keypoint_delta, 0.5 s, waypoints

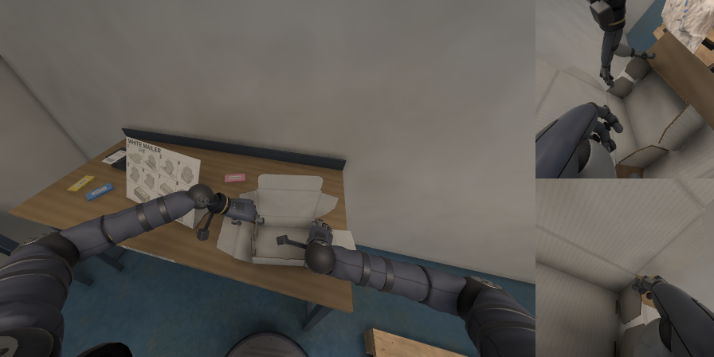R 155 616 302, 3 100 9, 36 -10 93, 96, tips 16 -32 111, 21 125 112, 4 128 112, -12 126 109, -30 121 88. L -67 567 360, 11 97 23, -99 10 4, 39, tips 14 -11 116, 15 -85 118, 6 -44 78, -10 -40 65, -22 -39 59. Base. Head 6 43. Camera 1481, 0 69 73, 100 0 0

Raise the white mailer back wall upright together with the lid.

R500507501499499496498503496t500502501i500500500m500492503r500500500l500500500 L367471509574506444573466445t500502500i500500500m500501497r500500500l500500501 B500500499
